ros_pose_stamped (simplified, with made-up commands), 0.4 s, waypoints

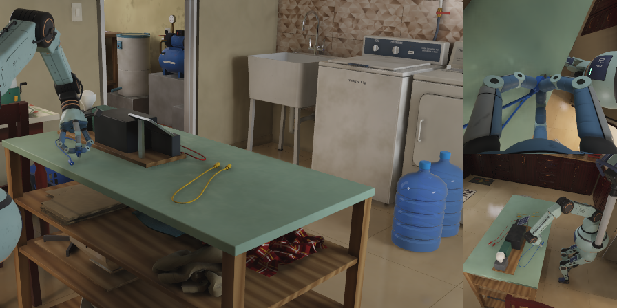R 394 232 33, -24 -61 -76, -95 -4 32, 7, tips 0 -14 133, 6 4 129, -10 8 132. Base. Camera -537 -1358 565, 69 67 -28, 70 -71 3
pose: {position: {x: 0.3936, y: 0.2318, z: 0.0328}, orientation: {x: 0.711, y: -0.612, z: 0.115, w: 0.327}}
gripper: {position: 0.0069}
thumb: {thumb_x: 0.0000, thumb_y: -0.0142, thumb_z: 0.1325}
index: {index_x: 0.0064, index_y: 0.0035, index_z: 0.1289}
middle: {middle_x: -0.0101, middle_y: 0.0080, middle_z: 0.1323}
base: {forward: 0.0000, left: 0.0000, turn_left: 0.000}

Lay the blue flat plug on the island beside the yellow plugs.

pose: {position: {x: 0.3970, y: 0.2390, z: 0.0477}, orientation: {x: 0.710, y: -0.612, z: 0.115, w: 0.328}}
gripper: {position: 0.0000}
thumb: {thumb_x: 0.0000, thumb_y: -0.0095, thumb_z: 0.1296}
index: {index_x: 0.0055, index_y: 0.0027, index_z: 0.1286}
middle: {middle_x: -0.0048, middle_y: 0.0025, middle_z: 0.1278}
